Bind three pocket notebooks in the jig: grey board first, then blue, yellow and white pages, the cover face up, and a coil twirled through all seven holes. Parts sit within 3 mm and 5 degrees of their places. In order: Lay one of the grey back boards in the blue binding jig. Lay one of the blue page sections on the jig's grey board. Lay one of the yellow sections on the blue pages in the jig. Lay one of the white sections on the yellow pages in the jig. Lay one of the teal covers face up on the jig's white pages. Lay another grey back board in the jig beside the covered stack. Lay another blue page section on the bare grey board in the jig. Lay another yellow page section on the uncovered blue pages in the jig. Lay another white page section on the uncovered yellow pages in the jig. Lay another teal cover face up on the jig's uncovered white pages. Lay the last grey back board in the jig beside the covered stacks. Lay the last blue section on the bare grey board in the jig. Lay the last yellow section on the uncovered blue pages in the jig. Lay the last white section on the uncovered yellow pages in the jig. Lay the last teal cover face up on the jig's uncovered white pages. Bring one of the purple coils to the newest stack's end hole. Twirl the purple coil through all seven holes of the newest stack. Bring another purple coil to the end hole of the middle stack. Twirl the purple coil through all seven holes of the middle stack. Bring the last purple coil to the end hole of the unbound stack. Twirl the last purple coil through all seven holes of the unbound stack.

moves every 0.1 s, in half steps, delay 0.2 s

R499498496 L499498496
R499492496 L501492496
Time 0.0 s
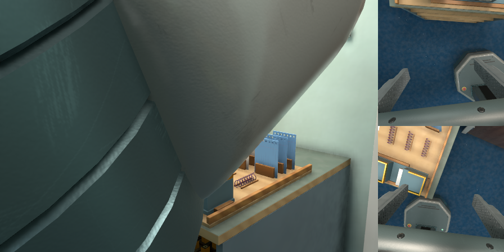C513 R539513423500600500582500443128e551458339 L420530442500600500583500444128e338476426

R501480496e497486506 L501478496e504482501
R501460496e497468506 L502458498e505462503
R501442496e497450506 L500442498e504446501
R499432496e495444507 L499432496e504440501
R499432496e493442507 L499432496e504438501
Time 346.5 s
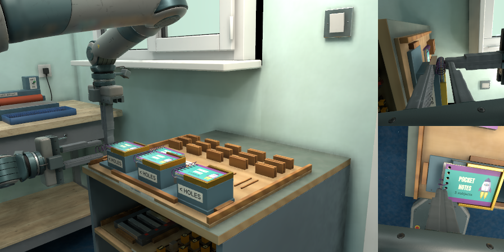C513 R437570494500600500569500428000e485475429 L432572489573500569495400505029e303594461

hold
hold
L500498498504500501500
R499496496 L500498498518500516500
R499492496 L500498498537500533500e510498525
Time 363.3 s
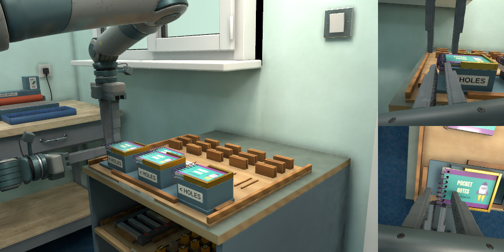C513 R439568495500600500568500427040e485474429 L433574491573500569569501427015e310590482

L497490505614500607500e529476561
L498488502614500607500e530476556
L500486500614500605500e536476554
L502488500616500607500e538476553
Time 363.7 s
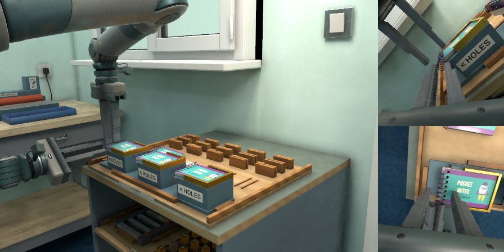C513 R439568495500600500568500427040e485474429 L432573492573500569544577453015e314586492

L504488499616500607500e541476551
L506488497616500607500e545474548
L507488495614500607500e549474546
L507490493614500607500e550472543
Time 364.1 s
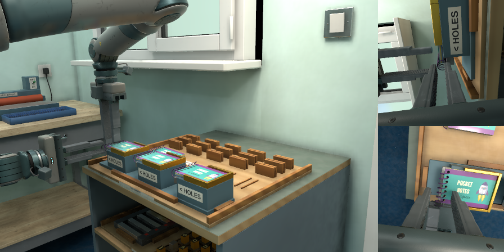C513 R439568495500600500568500427040e485474429 L433571492573500569489599512015e320582500

L509490491614502607500e554472541
L509494491604502597500e549474536
L507496493574502566500e536480525
L501498496530500526500e516492510
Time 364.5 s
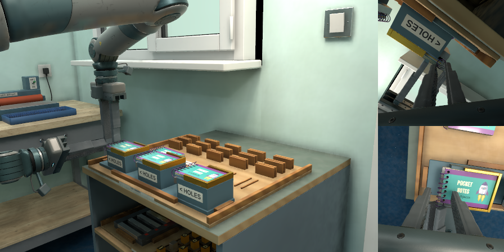C513 R439568495500600500568500427040e485474429 L434570491573500569441552562015e328578506

L492498499477500477500
L486500498433500439500e462518477
L479502497407500414500e449524467
L481504497396500403500e448526463
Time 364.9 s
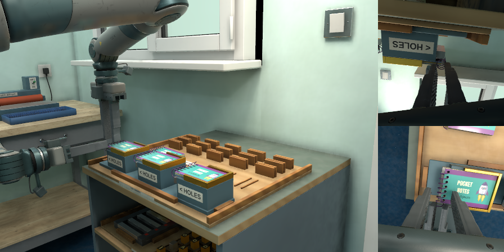C513 R439568495500600500568500427040e485474429 L434570491573500569436535568015e328578506

Re496496503 L486506498393498402500e452524460
L492506499393498400500e456522460
L496504499393498400500e462522459
L498502498393500400500
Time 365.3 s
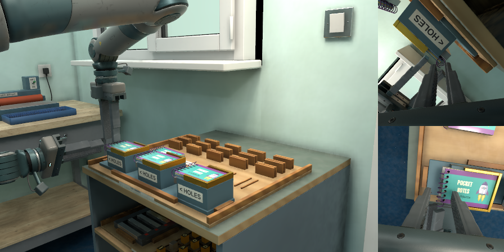C513 R439568495500600500568500427040e485473429 L432570491573500569470590531015e320582500

L498498498393500400500e468522458
L496498501393500400500
L496498503393500400500e470518460
L494502503393500400500
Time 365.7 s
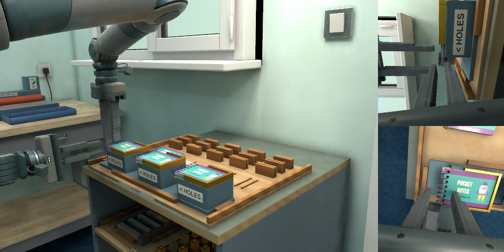C513 R439568495500600500568500427040e485473429 L431571491573500569524593474015e314585493

L493504505391500400500e468514460
L493506505391500400500e468512458
L493508505391500400500e470510458
L494512503393498400500e471512454
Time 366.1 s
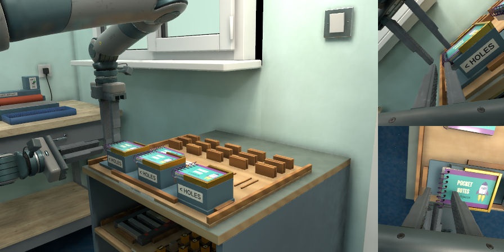C513 R439568495500600500568500427040e485473429 L430572492573500569563538433015e308588486

L496518501393498400500e473512449
L498518498402500409500e477512453
L498514498432500435500e483508468
L498506498463500465500
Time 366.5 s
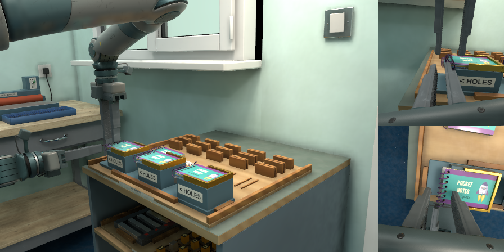C513 R439568495500600500568500427040e485473429 L430574493572500569563459434015e304590478

hold
L500498498
hold
hold
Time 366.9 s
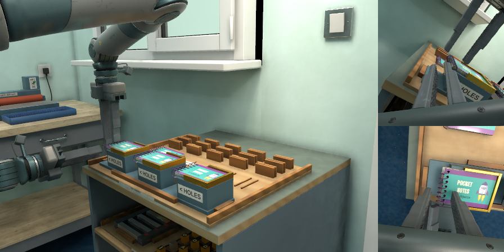C513 R439568495500600500568500427040e485473429 L430575493572500569551433446015e303591476

R498504498 L504498501502500502500
R498510498500498500500 L509498507505500503500
R498516498 L511496507505500503500
R500516498 L508496503505500503500
R499514496 L504490499523500521500
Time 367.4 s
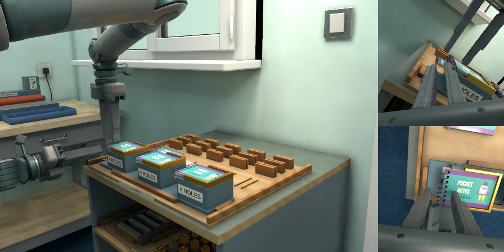C513 R439569495500600500569500427040e485474430 L430575493572500569552434445015e304591476

R499510496 L500486500549500546500e515492532
L498480502574500568500e519486548
L498478502586500581500e524484555
L500478502590500584500e528484553
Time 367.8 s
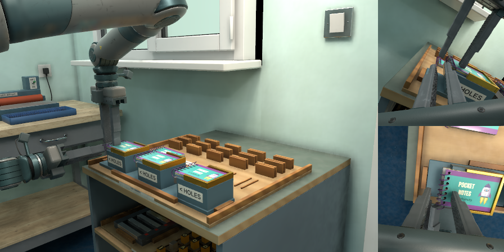C513 R439571495500600500569500428040e485475430 L431574494572500569560451437015e306590480

L502478498591500586500e531484550
L505478495593500586500e535484548
L507480493593500586500e539484545
L509482491593500586500e542486543
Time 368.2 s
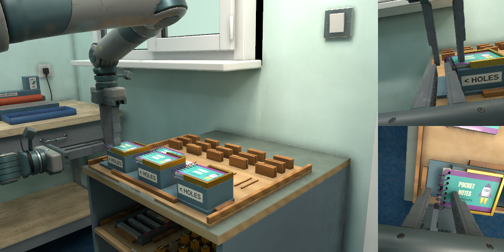C513 R439571495500600500569500428040e485475430 L431571494572500569568517429015e310587488

L511484488593500586500e544486540
L512488488593500586500e546486538
L514492486593500586500e547484536
L514496486593500588500e547482534
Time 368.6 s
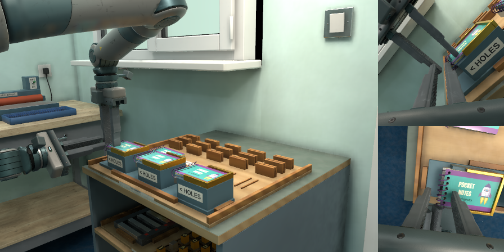C513 R439571495500600500569500428040e485475430 L433568493573500569545576453015e317585494

L512500486593500586500e545482532
L511502488590500584500e543482532
L511504490586500581500e541482531
L509504491588500583500e541480531
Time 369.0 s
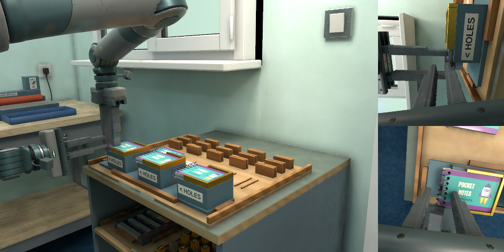C513 R439571495500600500569500428040e485475430 L435568491572500569500600500015e324582499

L509508489593500586500e543478530
L507508489586500581500e538478529
L505506493572500567500e532482526
L501504496547500546500
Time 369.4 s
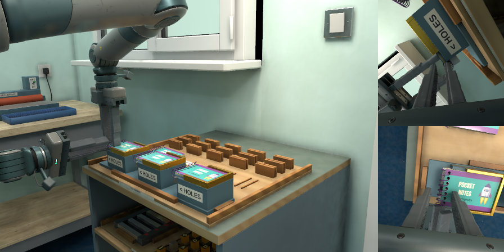C513 R439571495500600500569500428040e485475430 L436569490572500569457578545015e330579504

L500502498526500525500
hold
hold
hold
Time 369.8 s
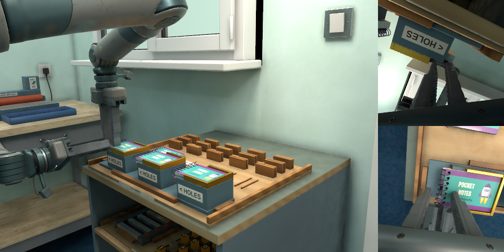C513 R439571495500600500569500428040e485475430 L437570490572500569440551562015e333578506

hold
hold
R500496498 L497498494
R500490498 L492498489
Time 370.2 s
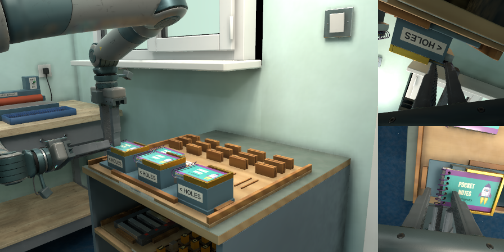C513 R439571495500600500569500428040e485475430 L437570490572500569440550563015e333578506

R500476498 L483498478
R498466498 L474496471
R498468498 L476496475
hold
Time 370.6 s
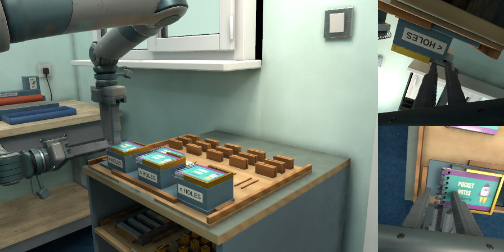C513 R439569495500600500569500428040e485474429 L435570487572500569440550563015e332579504

hold
hold
hold
hold
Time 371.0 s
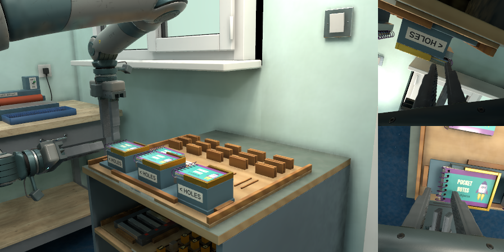C513 R439566495500600500569500428040e485472429 L433570486572500569440550563015e331580503

R505484493500500500540 L479500483500500500540
R514472486500500500540 L457504470500500500540e465516479
R534456471500500500540 L440506458500502500540e442526462
R554448454500500500540 L433508455502500500540e436526460
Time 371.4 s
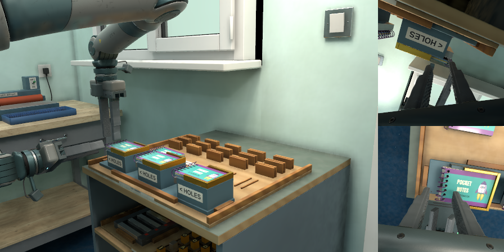C513 R440565495500600500569500428076e486471428 L431570484572500569440550562055e329581502

R574440439500500500540 L433506453502500500527
R587436431500500500514 L437506456
R595434426 L455504468
R595432426e547466401
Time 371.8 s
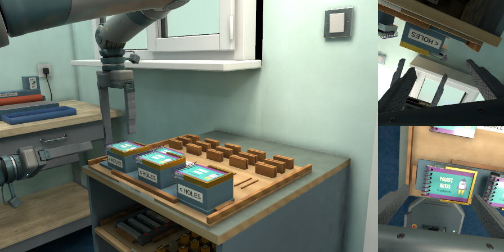C513 R450556487500600501569500428128e493466417 L420571477573500569440550563099e320584496

R589436429498500500500e539464404
R582440436
R563452447
R547464461
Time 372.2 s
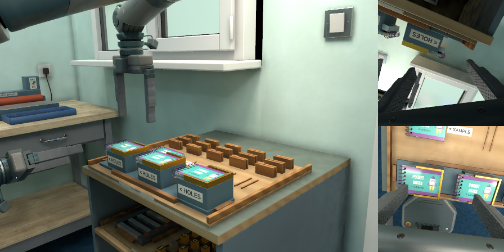C513 R465546476500600500569500428128e500460401 L417572475573500569440550563099e317585494

R527478476
hold
hold
hold
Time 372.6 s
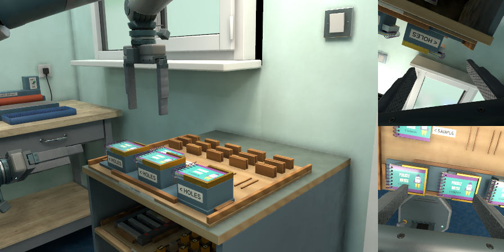C513 R471542471500600500569500428128e503459394 L417572475573500569440550563099e317585494

hold
B500497500
B500490500
L499498496 B500478500
B500466500
